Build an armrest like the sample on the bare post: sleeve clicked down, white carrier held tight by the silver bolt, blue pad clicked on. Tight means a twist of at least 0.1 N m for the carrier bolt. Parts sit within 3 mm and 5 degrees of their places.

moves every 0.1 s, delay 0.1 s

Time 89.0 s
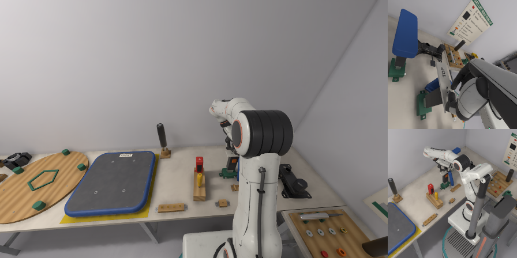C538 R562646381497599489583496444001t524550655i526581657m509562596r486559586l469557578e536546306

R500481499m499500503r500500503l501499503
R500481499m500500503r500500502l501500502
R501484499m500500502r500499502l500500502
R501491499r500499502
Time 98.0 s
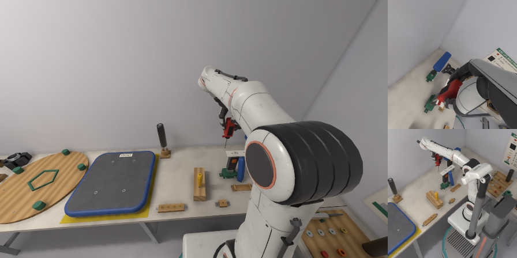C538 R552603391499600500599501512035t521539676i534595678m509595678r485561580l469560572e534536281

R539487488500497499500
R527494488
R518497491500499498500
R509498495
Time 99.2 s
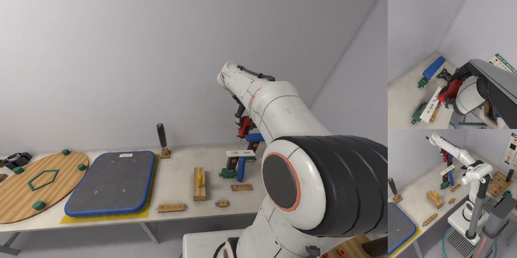C538 R567599385500600500599500515035t521539676i534595678m509595678r485561580l469560572e537535272

R489502492
R492504494
R495506496
R498504498
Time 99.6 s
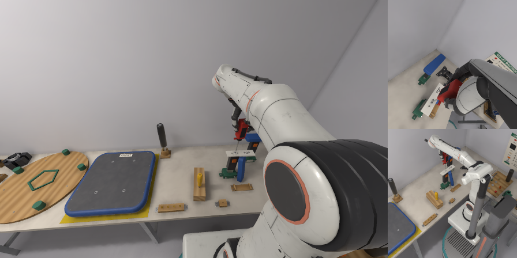C538 R562601382500600499599500515035t521539676i534595678m509595678r485561580l469560572e537535270

R500501499500500501500
hold
hold
hold
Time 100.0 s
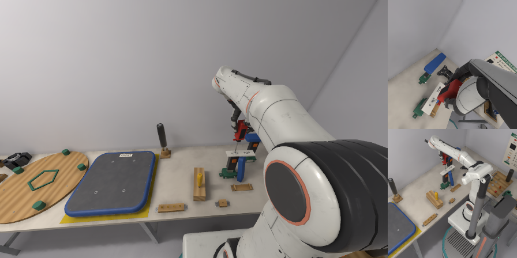C538 R562602382500600499599501515035t521539676i534595678m509595678r485561580l469560572e537535270

R501499500
R501500500
R501501500
R500502499
R500502499
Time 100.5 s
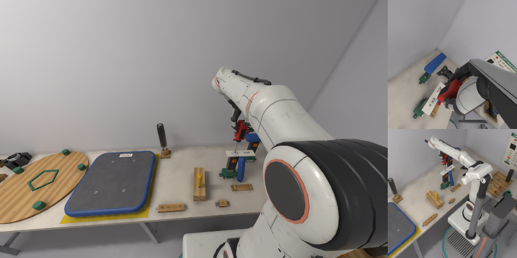C538 R562603382499600499599501515035t521539676i534595678m509595678r485561580l469560572e537535270

R500501499
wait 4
R500501499
R500503499
R500505499
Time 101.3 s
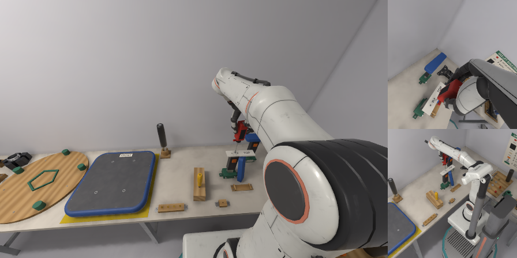C538 R562604382500600499599500515035t521539676i534595678m509595678r485561580l469560572e537535270

R501506499
Rt503541485
R500506499
hold
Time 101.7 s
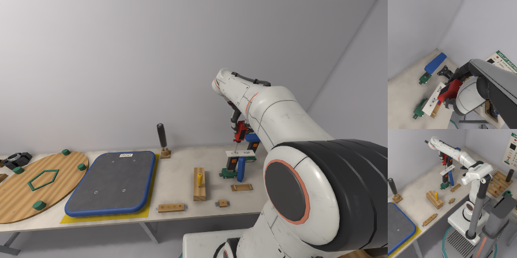C538 R562604383500600500599500515035t521539676i534595678m509595677r485561580l469560572e537535270

R500506499
hold
R500506499
hold
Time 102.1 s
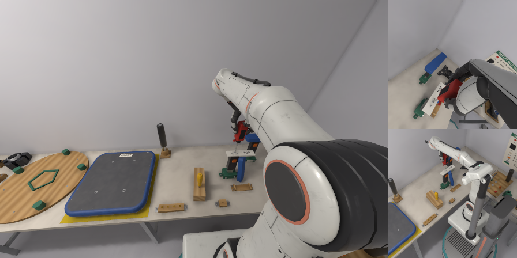C538 R562604383500600500599500515035t521539676i534595678m509595677r485561580l469560572e537535270

R500506499
hold
R500506499
hold
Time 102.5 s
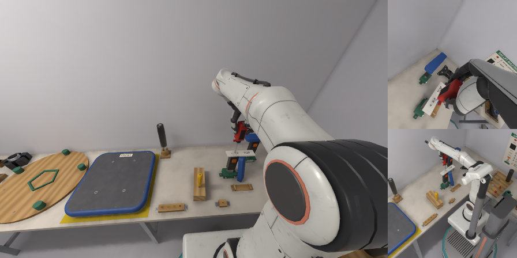C538 R562604383500600500599500515035t521539676i534595678m509595677r485561580l469560572e537535270

R500506499
hold
R500506499
hold
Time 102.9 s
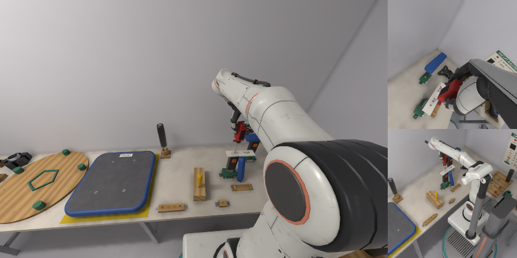C538 R562605383500600500599500515035t521539676i534595678m509595677r485561580l469560572e537535270

R500506499
hold
R500506499
hold
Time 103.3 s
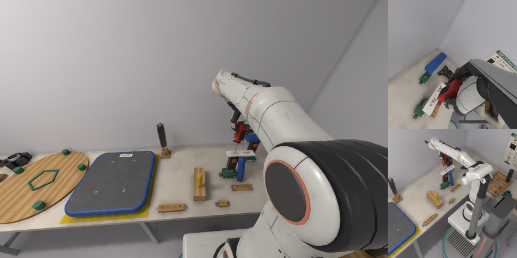C538 R562605383500600500599500515035t521539676i534595678m509595677r485561580l469560572e537535270

R501507499
hold
R500506499
hold
